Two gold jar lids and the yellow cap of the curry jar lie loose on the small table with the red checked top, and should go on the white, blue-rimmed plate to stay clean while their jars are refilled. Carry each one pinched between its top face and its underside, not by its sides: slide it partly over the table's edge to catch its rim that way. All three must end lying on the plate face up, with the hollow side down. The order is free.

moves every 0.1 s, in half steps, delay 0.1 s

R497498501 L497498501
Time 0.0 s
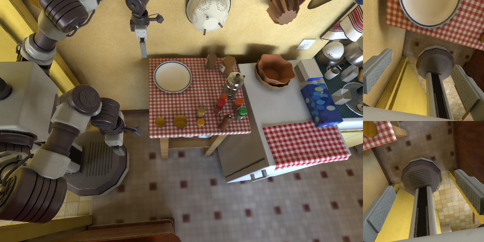C567 R456688310500600500507500400104e430614256 L471682423500600500506500400104e422606383

R497494501 L497494501
R497484501e503486502 L497484501e504488505
R498470499e503472502 L496470500e503472502
R497454498e503458502 L496454500e502458504
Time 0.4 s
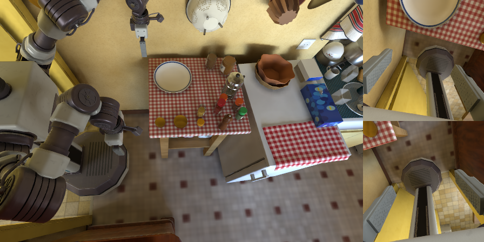C567 R456686310500600500507500400104e430613256 L471680423500600500506500400104e422605383

R497444498e500452504 L497444498e499454509
R497442501e499450506 L498442499e499452509
R497448501e501454505 L497450501e503456506
R497456501e503456502 L497456501e504458505
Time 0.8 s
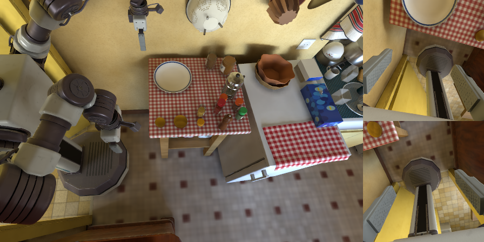C567 R456675310500600500507500400104e429603256 L471670423500600500506500400104e421595383

R497456501e503458502 L498456499e505458503
R497454501e503456502 L498452499e504456505
R496452500e503456502 L497452501e504456505
R496452500e502454504 L496452500e504456505
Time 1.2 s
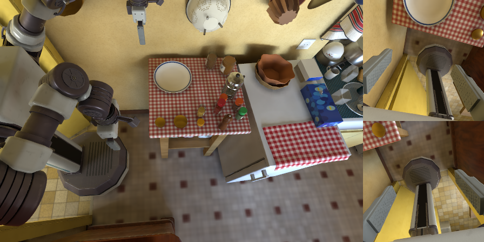C567 R456666310500600500507500400104e429594256 L471661423500600500506500400104e422586383

R497454501e502456504 L496454500e504456505
R497458501e505458503 L497458501e505458503
R498468499e509464501 L497468501e510464499
R498482499 L498482499
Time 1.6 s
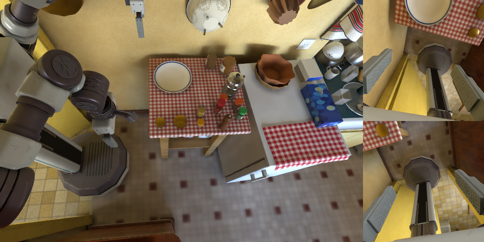C567 R456658310500600500507500400104e429585256 L471652423500600500506500400104e422577383

hold
hold
hold
hold
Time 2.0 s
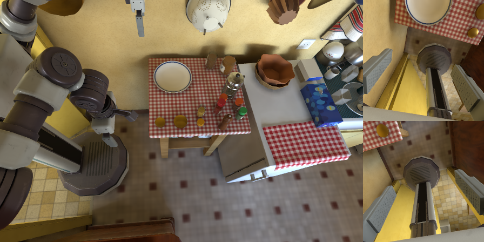C567 R456657310500600500507500400104e430582256 L471651423500600500506500400104e422575383

E500499
E494486
E483461
E471434
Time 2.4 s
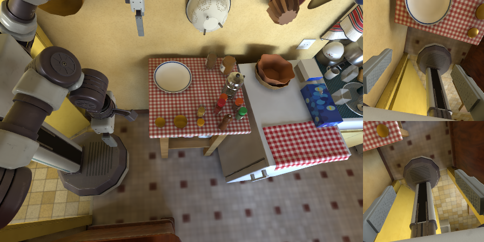C567 R456657310500600500507500400104e430582256 L471651423500600500506500400104e422574383

E465420
E469430
hold
hold
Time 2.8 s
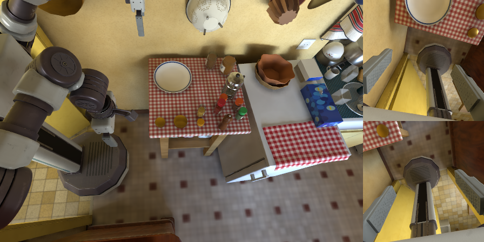C567 R456657310500600500507500400104e430582256 L471651423500600500506500400104e422574383

hold
hold
hold
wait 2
L505502491499502497500
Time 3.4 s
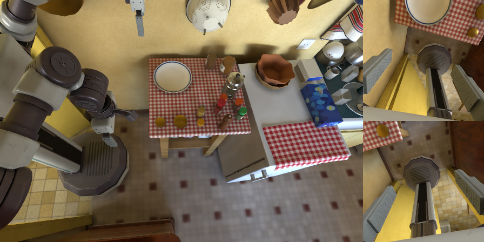C567 R456657310500600500507500400104e430582256 L471651423500600500506500400104e422574383

L516508480496504494492
L537518458492510486500
L553526439488514481485
L567530423483518477500
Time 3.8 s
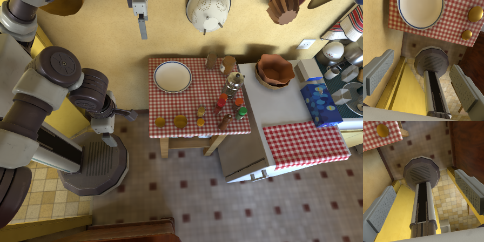C567 R456656310500600500507500400104e430582256 L476653417506600496502496400094e423575382

L573532419482518474491
L578534416481520471500e521522495
L578534416481520471490e523524496
L578534416481520471500e526528499
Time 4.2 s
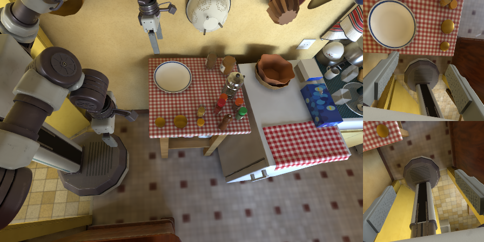C567 R456657310500600500507500400104e430582256 L491660401521596483487485402079e426579378

L577534416481520471490e530536500
L579534414482520470500
L579532414482520470490e542556497
L581532415482520470500
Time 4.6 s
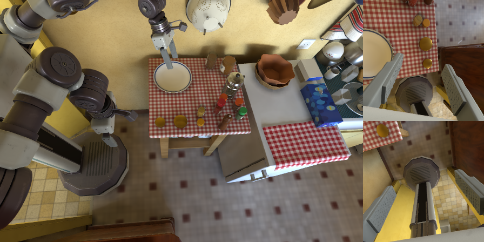C567 R456657310500600500507500400104e430582256 L507667385535588468471477407065e431585378

L579534414481520471490
L581532415479520471500e547578507
L581532415479520471489e548594503
L579532414481520471500e548606503
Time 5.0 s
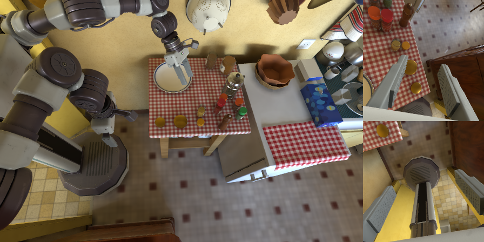C567 R456656310500600500507500400104e430582256 L523674368545575452454473416050e439597378

L577530414481518471491e543610510
L573528419483518472500e538614519
L566526427484516475497e531614531
L545518449489512483500e521590536
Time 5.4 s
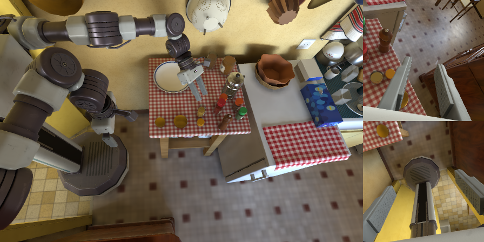C567 R456657310500600500507500400104e430582256 L539680351549560437439473426037e448617378

L522510470493506489500
L510502485496502492500
L504502489496502494500
hold
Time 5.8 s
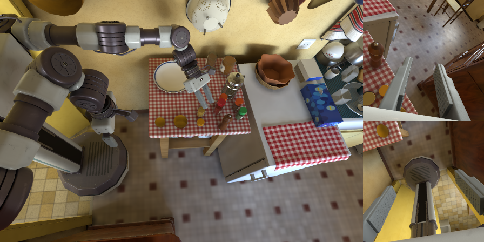C567 R456657310500600500507500400104e430582256 L545683345550554433434474430037e450628382

L497500501
hold
hold
hold
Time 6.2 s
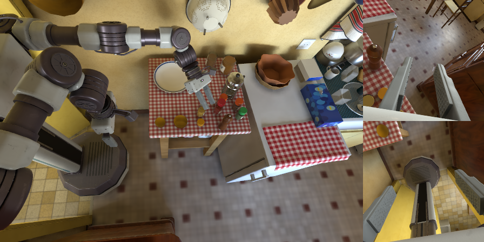C567 R456657310500600500507500400104e430582256 L545683344550553432433474430037e451631384

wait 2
L495500502
L496504509502498501500
L501508520504496500500
L504512529506492500500e502514501
L507518539506490500500e501520503
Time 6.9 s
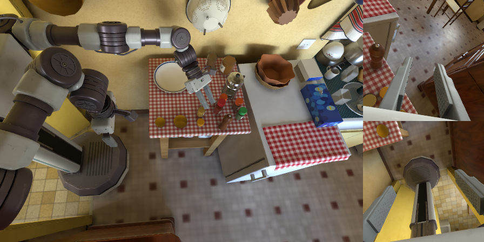C567 R456657310500600500507500400104e430582256 L546684346551554433434475429037e451631384

L508522546509490499500e502522505
L513524556511488498500e503520510
L515524561513488499500e501524513
L516524566513488499500e501528513
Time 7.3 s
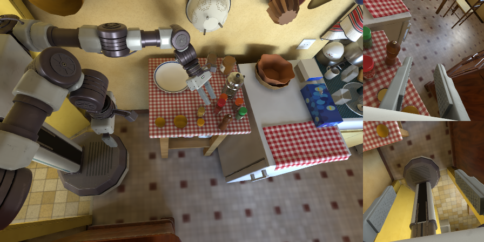C567 R456656310500600500507500400104e429582256 L549688354556558440439480424037e451633383

L514524570516488497500e503528510
L514518570517488496500e502524507
L513514567519490494500e500524504
L514508565519492494500e502528505
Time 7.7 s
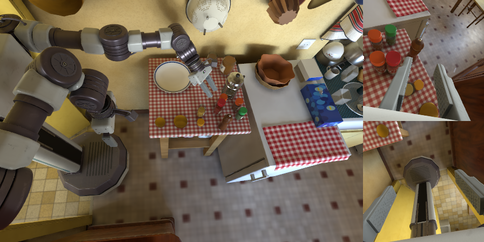C567 R456657310500600500507500400104e430582256 L553693368561562451445488417037e451637384

L511508557521496495500e500530506
L508506548521498495500e502526505
L507502539521500495500e502526501
L504498529521502495500e500526496
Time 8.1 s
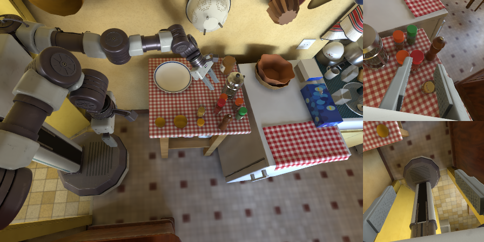C567 R456657310500600500507500400104e430582256 L557695379564566462447502415037e451642383

L498500516522506498500e498528495
L496500509523510500500e500528500
L494502500523510502500e498526499
L491504496522510504500e496530499
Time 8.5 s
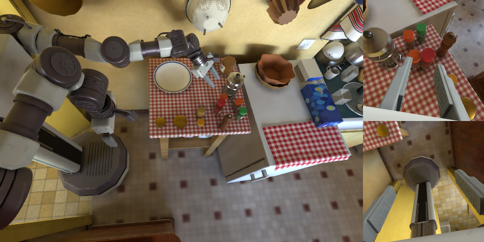C567 R456656310500600500507500400104e429582256 L558695383564571469444515418037e451647381

L489506489522512504500e496528499
L484510485521512506500e496526499
L482512480521512506500e496524499
L478514479521512508500e495524496
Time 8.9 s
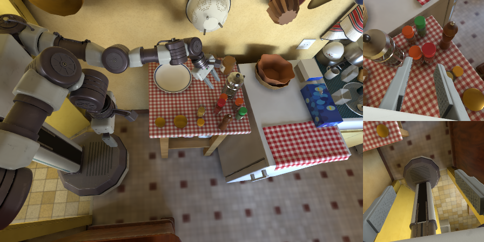C567 R456657310500600500507500400104e430582256 L557697381559577476438525426037e450653380

L476516478520512510500e496522500
L472520477519510511500e496522500
L472524479519510511500e496518500
L472524479517508511500e494516498
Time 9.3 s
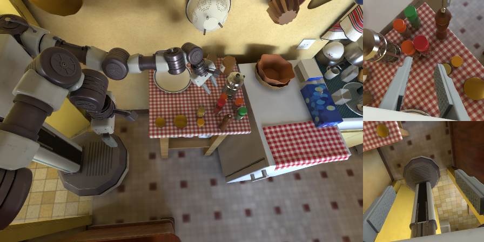C567 R456657310500600500507500400104e430582256 L553700376552584483430530435037e448659378

L473524481515508510500e496510499
L472522483514506509500e498510499
L476518489512506507500e498506499
L479514492511504506500e498502499
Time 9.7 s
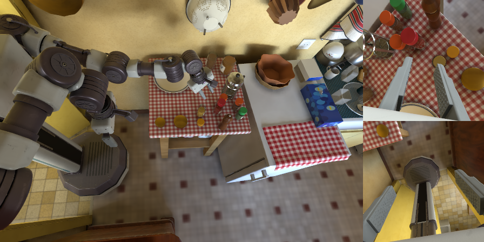C567 R456657310500600500507500400104e430582256 L549706372545589490425532442037e447663377

L482510496507502505500e500498500
L488504498503502503500e500494500
hold
hold
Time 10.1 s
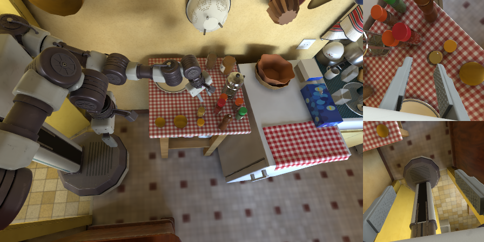C567 R456656310500600500507500400104e430582256 L546708370542591494423532446037e446665377

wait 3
L493496502
L490496503
L490496503
hold
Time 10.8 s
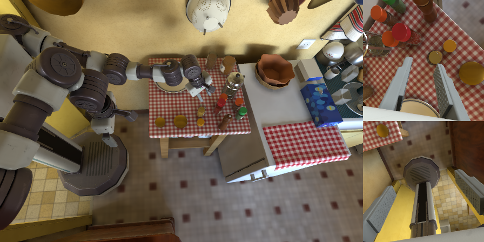C567 R456656310500600500507500400104e430582256 L546708370542591494422532446037e446666377

hold
hold
L477504498505506493500
L460512492507512486500
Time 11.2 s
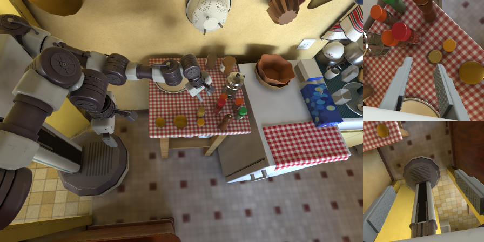C567 R456656310500600500507500400104e430582256 L545708371542591494422533446037e446666377

L441522482512518479500
L435520480514522475500
L429524478514526473500
L429524478515526471500
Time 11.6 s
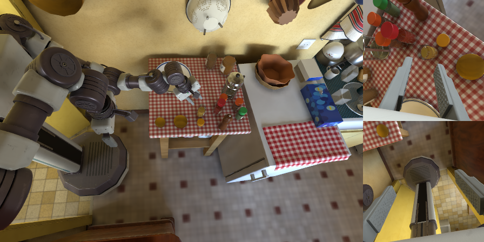C567 R456656310500600500507500400104e430582256 L535711367554584495422548459037e436688378

L432524477515526471500
L432524477514526473500
L432524477514526473500
L432524477514526473500
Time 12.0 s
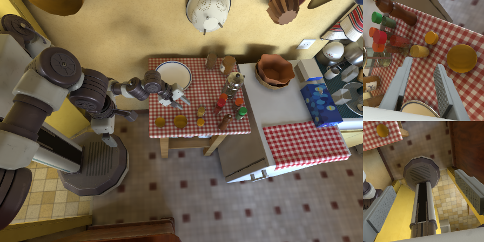C567 R456656310500600500507500400104e430582256 L522716362568573492427565478037e420707381

L432522477514526473500
L432522477515526471500
L430524476515526471500e397548502
L434530477514524473500e396540499
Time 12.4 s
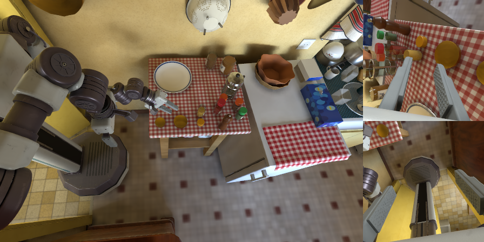C567 R456656310500600500507500400104e430582256 L509721357579560486439579498037e401720384

L443548481512520479500
L459564485508514484500
L476566491504508491500
L491556496
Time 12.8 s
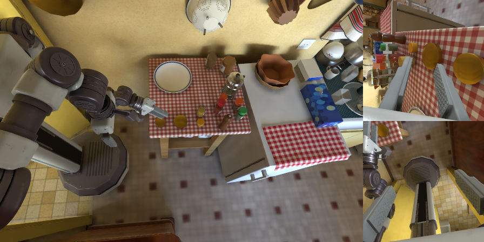C567 R456656310500600500507500400104e430582256 L499731354584551480451586511037e382726385

L497532501
hold
hold
hold
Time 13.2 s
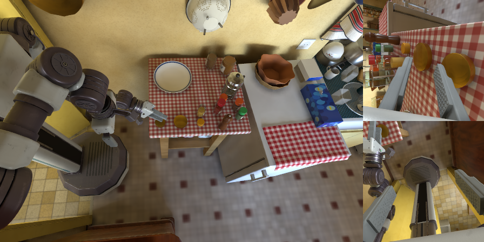C567 R456657310500600500507500400104e430582256 L498737354584550480451587512037e378727386

hold
hold
L500498500
L502500501
hold
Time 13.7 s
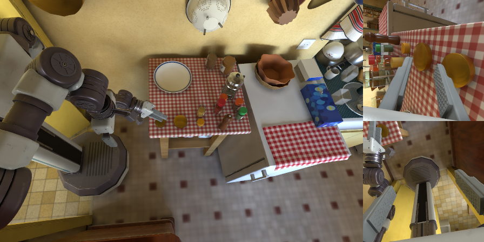C567 R456656310500600500507500400104e430582256 L498737354584550480451587512037e378727387

hold
hold
L498508499
L498520499
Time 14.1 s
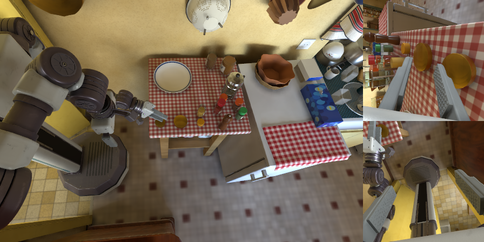C567 R456656310500600500507500400104e430582256 L499737354584550480451587512037e378727386

L498526499
L496522499e494502493
L482514497
L463504497
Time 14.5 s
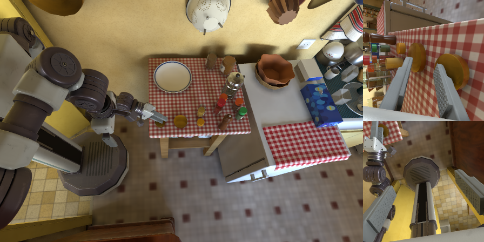C567 R456657310500600500507500400104e430582256 L499741353584550480452587511035e377727386

L443504498
L434504499
L443506498
L458504499
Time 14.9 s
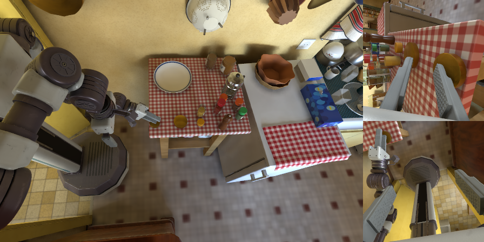C567 R456656310500600500507500400104e430582256 L489741353585549480452587511035e369729387

L477504500
hold
hold
hold
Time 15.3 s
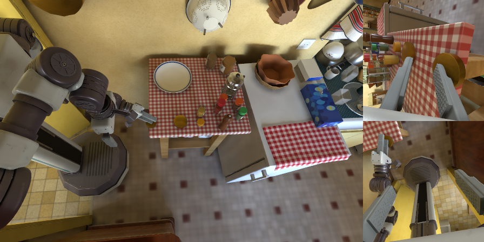C567 R456657310500600500507500400104e430582256 L485741352585549480452587511035e365729387

hold
L491484501500500496500
L482468504497500486500
L461466507494500476500
L443480511493500467500e415494526
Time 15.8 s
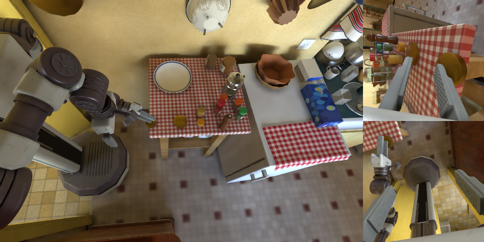C567 R456657310500600500507500400104e430582256 L483738353587544479457590510037e363729387

L433494509491500462500e403490530
L436506510491500462500
L455538507491500462500
L477562504492500465500
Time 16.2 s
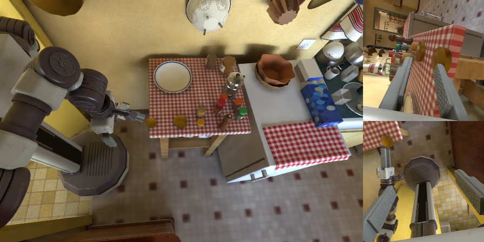C567 R456656310500600500507500400104e430582256 L471737354595521477479598505037e345727393

L503560499493500472500
L521536495496502482500
L535512492498500489500
R496498500 L533504493498500493500
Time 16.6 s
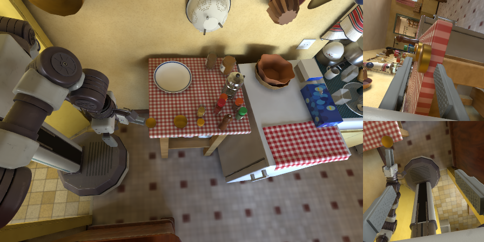C567 R456657310500600500507500400104e430583256 L473748354597504476496600501037e345727395

L521498495
L507498498
hold
hold
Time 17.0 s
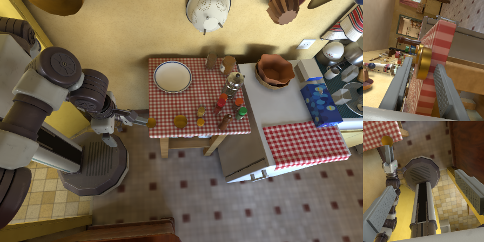C567 R456656310500600500507500400104e430582256 L476748353597501477499600500037e350728393

hold
L503500499500500500482
L504498500500500500472
L504498500
hold
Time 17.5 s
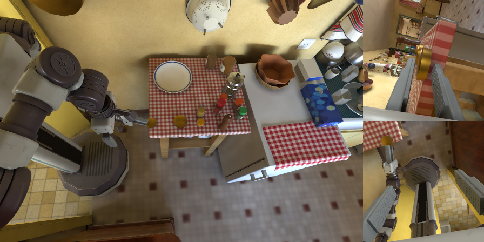C567 R456656310500600500507500400104e430582256 L477748353597502477498600500024e351728393

hold
hold
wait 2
L497498501
L497492501501500503500
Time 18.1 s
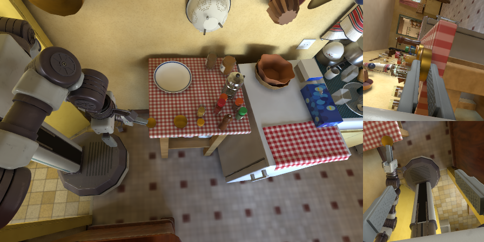C567 R456656310500600500507500400104e430582256 L477748353597501477499600500013e351728393

L497474501503500510500
L501452503504500517500
L507436515505496526500
L517432534504490529500
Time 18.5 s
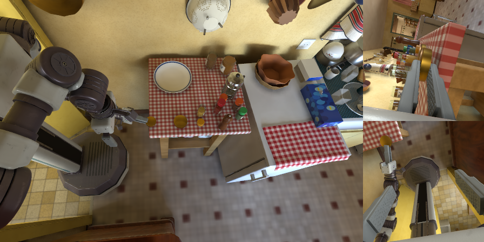C567 R456656310500600500507500400104e430582256 L478742353597510477490599503013e350728393

L530450563500480528500
L543472585499474525500
L551484598498470523500
L552488601499470521500
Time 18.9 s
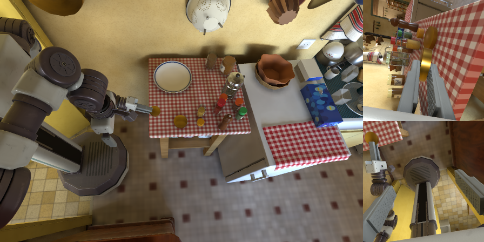C567 R456656310500600500507500400104e430582256 L484733366595528490472596501013e354729391

L551492603499470519500e570500473
L551498603499470519500e577496478
L550502600497470518500
L550506600497472518500
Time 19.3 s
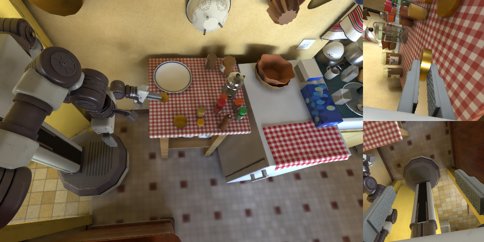C567 R456656310500600500507500400104e430582256 L495732386591540508460591493013e367729387

L550510600499472519500
L549512602500474517500
L547514597498474516500
L543514591499476515500
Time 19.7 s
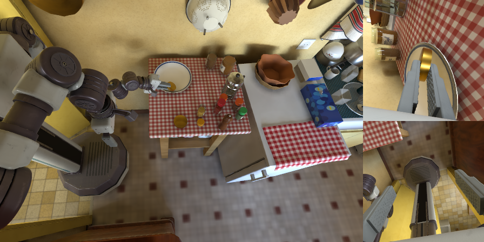C567 R456656310500600500507500400104e430582256 L506735405583551524451586484013e384726388

L534508568500482513500
L521506546501488509500
L509500522
hold
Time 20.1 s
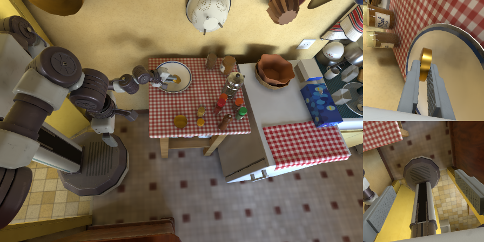C567 R456656310500600500507500400104e430582256 L512737418575558532447582477013e397722392

hold
hold
hold
hold
hold
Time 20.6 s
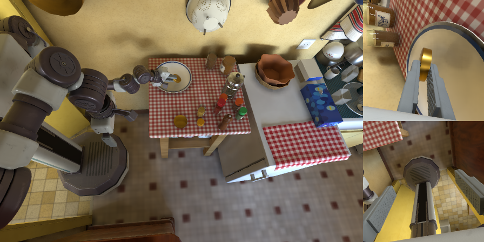C567 R456656310500600500507500400104e430582256 L512737418575557533447582477013e397722392

L498500499
hold
hold
hold
L496512499
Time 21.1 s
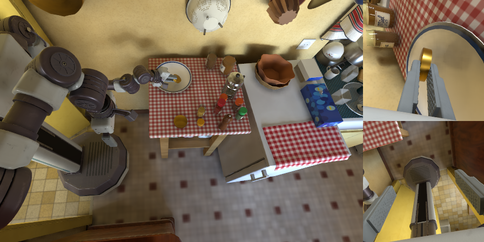C567 R456656310500600500507500400104e430582256 L512737418575557533447582477013e397722392

L496526499e494502487
L497530501
L497522501498500499510
L497512501500500500507
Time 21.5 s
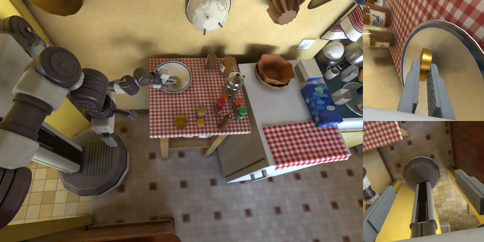C567 R456656310500600500507500400104e430582256 L512742418575557533447582477014e396722391

hold
hold
L498498499497500501511
L494502498495500509500
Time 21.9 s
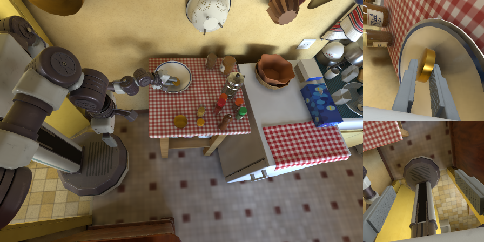C567 R456656310500600500507500400104e430582256 L512743418575558533447582477020e395722391

L491506496491500518515
L485506494492500521500
L481502493493500519500
L478500492495500513500
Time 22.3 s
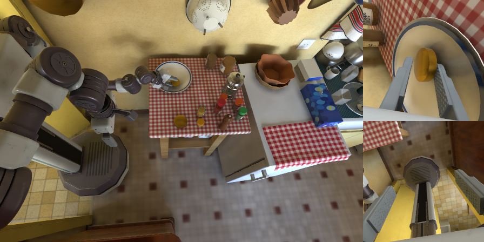C567 R456656310500600500507500400104e430582256 L510745417568567530439574474036e399721391

L479496492495500507500
L485500494
L493500497499500502500
hold
